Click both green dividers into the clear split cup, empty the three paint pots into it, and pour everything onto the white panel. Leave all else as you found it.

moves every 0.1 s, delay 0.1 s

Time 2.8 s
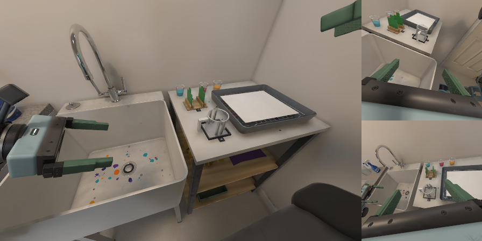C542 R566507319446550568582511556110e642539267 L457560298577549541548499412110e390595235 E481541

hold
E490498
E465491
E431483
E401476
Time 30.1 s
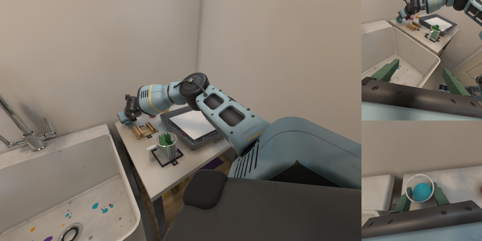C532 R418597407448567553572500570049e513535350 L424564255534549580592499462110e411598164 E442532

R501481499
R507470492498502499500e513487503
R514465483495504498500e521485505
R523468474493506497500
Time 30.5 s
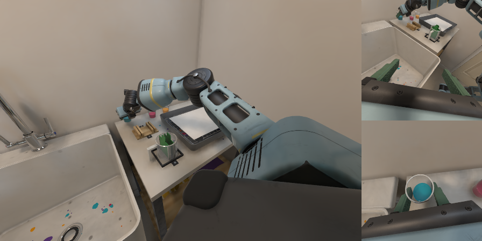C532 R420588405450569553573501568049e516532350 L424564255534549580592499462110e411598164 E442532

R530476466491508495500
R534483461490510495500
R536489460489510495500
R537492459489510494500
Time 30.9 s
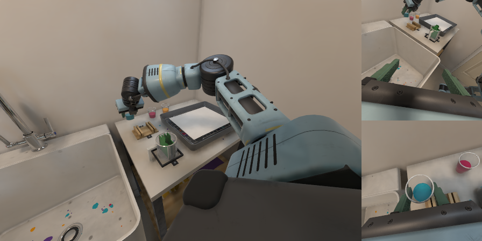C532 R432578390460578549581505559049e527522351 L424564255534549580592499462110e411598164 E442532

R536491458489510494500e522488499
R536491458489511494500e521491499
R536491458488511494500e520490498
R536491458488510494500e519488496
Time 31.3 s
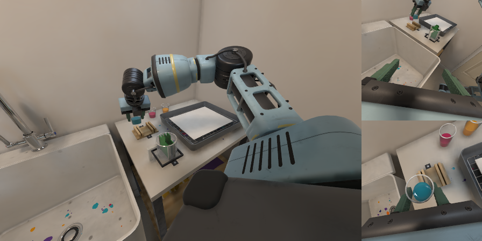C532 R448574372473587541589506545049e538517351 L424564255534549580592499462110e411598164 E442532

R536491458489510495500
R536491457489511494500
R536491457488511494500
R536491457488510494500
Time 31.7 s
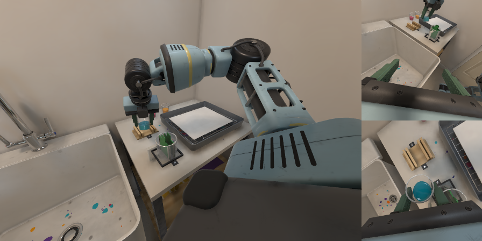C532 R465570352487595528596505528049e548512349 L424564255534549580592499462110e411598164 E442532

R535492458489510494500
R531497462490509495500e515500499
R526502467491508496500e512505501
R520509475493506497500
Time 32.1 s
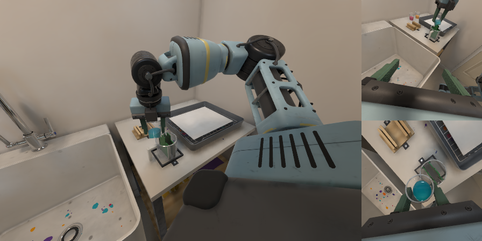C532 R477568338495598517599502517049e554511348 L424564255534549580592499462110e411598165 E442532

R515515483495504497500
R508518491497503498500
R503518496
R500511499
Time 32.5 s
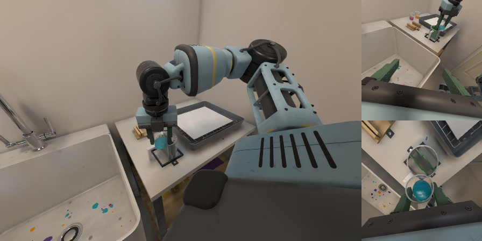C532 R483574331499599511599500511049e556513349 L424563255534549580592499462110e411598164 E442532

R500504500
hold
hold
hold
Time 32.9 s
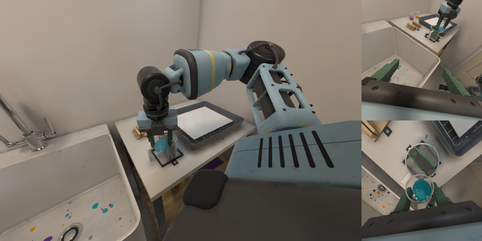C532 R483576331499599511599500511049e556514349 L424563255534549580592499462110e411598164 E442532

hold
hold
hold
hold
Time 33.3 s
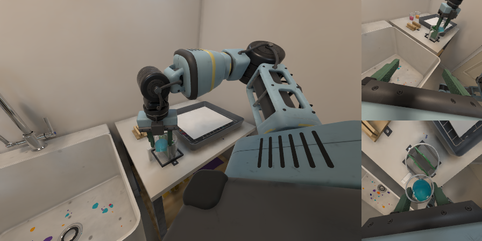C532 R483576331499599511599500511049e556514349 L424563255534549580592499462110e411598164 E442532

hold
hold
hold
R500499500496500500500
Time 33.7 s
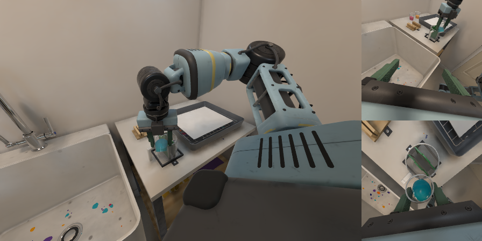C532 R483576331499599511599500511049e556514349 L424563255534549580592499462110e411598164 E442532

R500499499492500499500
R500500499488500499500
R500500499485500499500
R500499499484500498500
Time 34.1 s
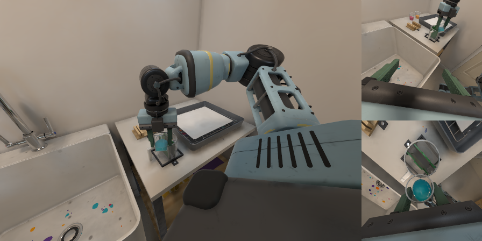C532 R483576331500600494599500511049e558517350 L424563255534549580592499462110e411598164 E442532

R500498499485500498500
R500498499486500499500
R500497499486500499500
R500497500487500498500
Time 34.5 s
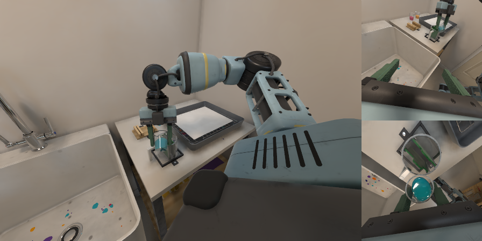C532 R483575330503597475599500511049e558520352 L424563255534549580592499462110e411598165 E442532

R500496500488500498500
R500496500487500499500
R500495500487500499500
R500496501487500499500
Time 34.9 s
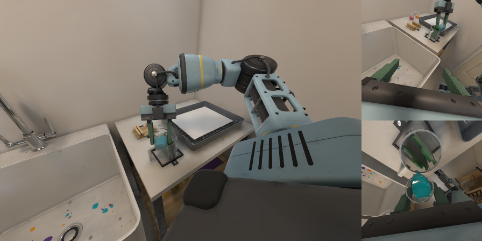C532 R483574331505590457599500511049e557522353 L424563255534549580592499462110e411598165 E442532

R499496501487500499500
R500496501487500498500
R500495501487500498500
R500496502487500499500
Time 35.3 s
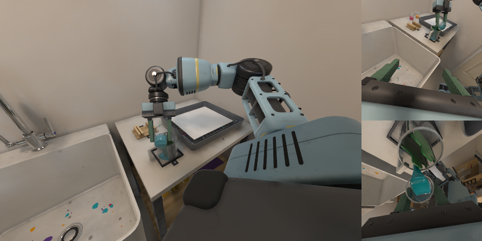C532 R483571331507578438599500511049e555525354 L424563255534549580592499462110e411598164 E442532

R500496502487500499500
R500495502485500498500e493510504
R499495503484500498500
R499496504484500498500
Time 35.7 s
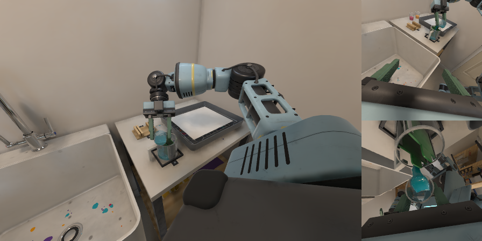C532 R482570332509563423599500511049e552529355 L424564255534549580592499462110e411598164 E442532

R499496503484500498500
R500495503484501498500
R500495504484501498500
R500496504486500499500
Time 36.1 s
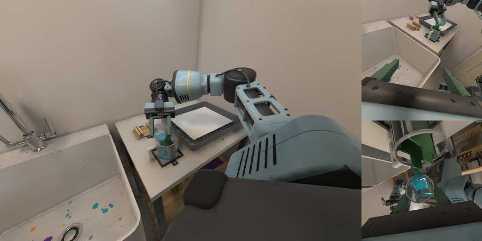C532 R482568334510543410599499511049e548532356 L424564255534549580592499462110e411598164 E442532

R499498503490500499500
R499499501495500500500
hold
hold
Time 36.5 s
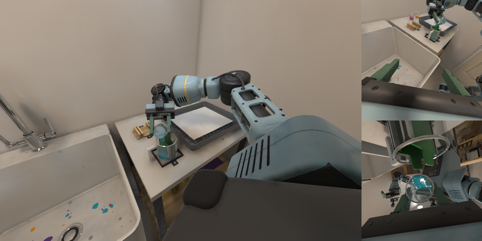C532 R482567334510534406599500511049e546534356 L424564255534549580592499462110e411598164 E442532

hold
hold
hold
hold
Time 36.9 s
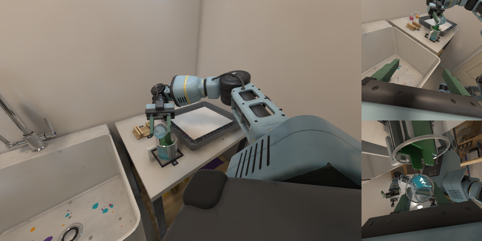C532 R482567334510534407599500511049e546534356 L424564255534549580592499462110e411598164 E442532

hold
hold
hold
hold
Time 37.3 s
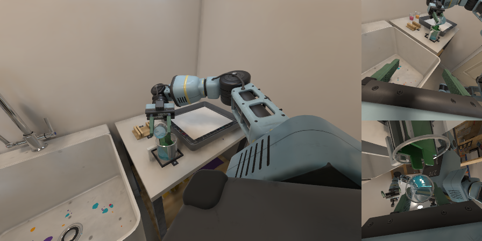C532 R482567334510534407599500511049e546534356 L424564255534549580592499462110e411598164 E442532

hold
hold
hold
hold
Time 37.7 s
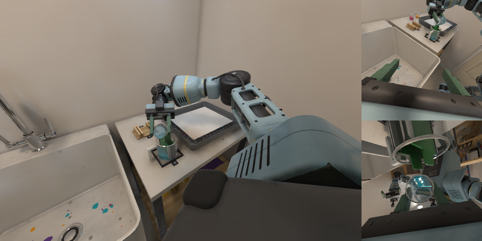C532 R482567334510534407599500511049e546534356 L424564255534549580592499462110e411598164 E442532

hold
hold
hold
hold
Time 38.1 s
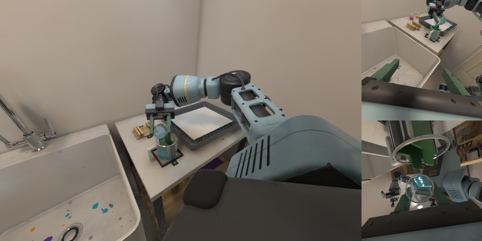C532 R482567334510534407599500511049e546534356 L424564255534549580592499462110e411598164 E442532

hold
hold
hold
hold
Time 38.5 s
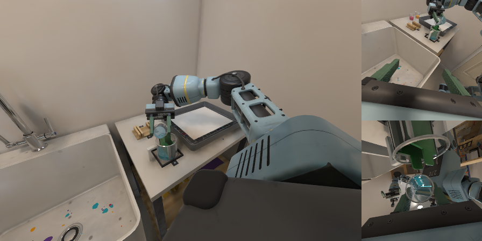C532 R482567334510534407599500511049e546534356 L424564255534549580592499462110e411598164 E442532

hold
hold
R501501499504500500500
R501502498508500500500
